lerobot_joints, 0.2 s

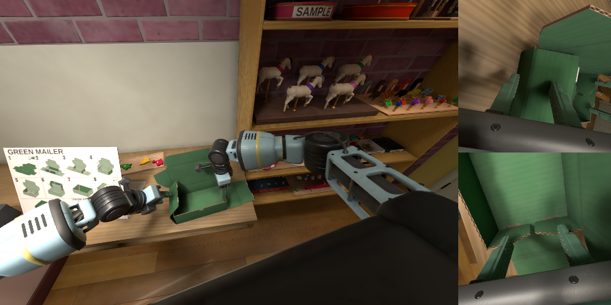R joints 89 23 -98 80 79 -74 -31, 508 -114 72, 2 1 -100, 100 1 2, 63. L joints 73 44 -84 104 52 -44 75, 510 115 96, 44 -45 -77, -1 -87 50, 43. Torso joints 497. Base. Camera 118 -25 629, 71 -23 -66, -30 -95 0
{"right_j1.pos": 89.4, "right_j2.pos": 23.2, "right_j3.pos": -98.1, "right_j4.pos": 80.4, "right_j5.pos": 79.4, "right_j6.pos": -74.2, "right_j7.pos": -30.7, "right_grip.pos": 57, "left_j1.pos": 73.2, "left_j2.pos": 43.8, "left_j3.pos": -84.0, "left_j4.pos": 104.5, "left_j5.pos": 51.5, "left_j6.pos": -44.2, "left_j7.pos": 75.0, "left_grip.pos": 39, "t1.pos": 497.1, "forward.pos": 0.0, "left.pos": 0.0, "turn_left.pos": 0.0}

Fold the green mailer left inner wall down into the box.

{"right_j1.pos": 88.5, "right_j2.pos": 22.9, "right_j3.pos": -98.6, "right_j4.pos": 79.3, "right_j5.pos": 79.2, "right_j6.pos": -73.6, "right_j7.pos": -31.4, "right_grip.pos": 58, "left_j1.pos": 70.2, "left_j2.pos": 37.7, "left_j3.pos": -83.7, "left_j4.pos": 104.2, "left_j5.pos": 35.3, "left_j6.pos": -51.0, "left_j7.pos": 84.2, "left_grip.pos": 39, "t1.pos": 495.9, "forward.pos": 0.0, "left.pos": 0.0, "turn_left.pos": 0.0}
